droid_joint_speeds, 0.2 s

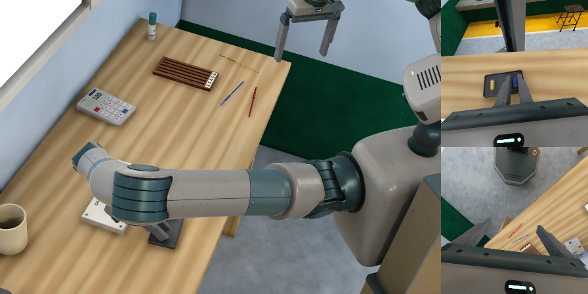R joints 119 9 -86 88 -61 99 -98, 519 55 286, 0 0 -100, 0 100 0, 128. L joints 22 111 -54 110 139 -84 46, 227 518 28, -38 -60 -71, -85 53 0, 17. Torso joints 604. Camera -733 937 1306, 64 -36 -68, -36 -92 14

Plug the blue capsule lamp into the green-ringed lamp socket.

[0.00, 0.00, 0.00, 0.00, 0.00, 0.00, 0.00, 0.00, -0.01, -0.01, -0.01, 0.00, -0.01, 0.02, 0.00, 0.86, 0.000]
